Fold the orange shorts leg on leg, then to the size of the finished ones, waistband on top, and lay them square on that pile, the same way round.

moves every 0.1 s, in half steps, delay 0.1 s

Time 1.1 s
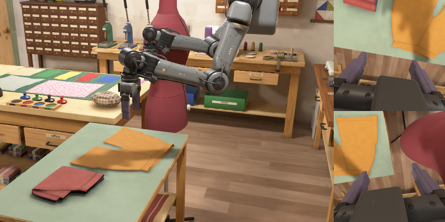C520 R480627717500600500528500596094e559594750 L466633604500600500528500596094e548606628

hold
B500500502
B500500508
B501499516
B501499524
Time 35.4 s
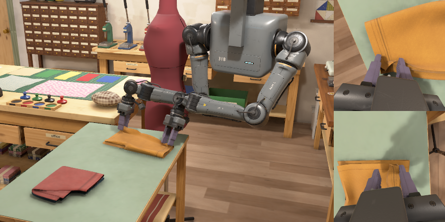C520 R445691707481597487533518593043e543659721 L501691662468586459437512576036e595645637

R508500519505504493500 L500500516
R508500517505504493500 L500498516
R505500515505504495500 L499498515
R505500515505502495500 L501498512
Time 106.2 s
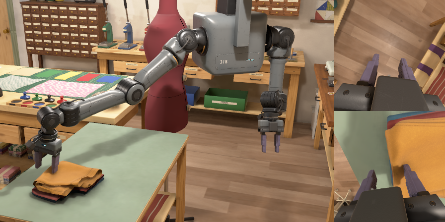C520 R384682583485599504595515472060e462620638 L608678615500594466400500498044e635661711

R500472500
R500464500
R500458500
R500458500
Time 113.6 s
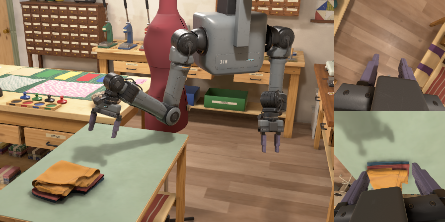C520 R434660617476595481594517470094e502659677 L608678615500594466400500498044e635661711

hold
hold
hold
hold
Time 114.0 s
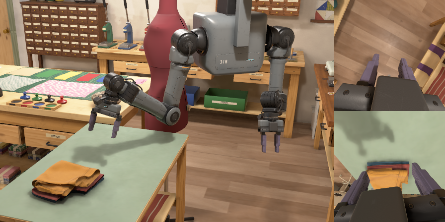C520 R434660617476595481594517470094e502659677 L608678615500594466400500498044e635661711

done
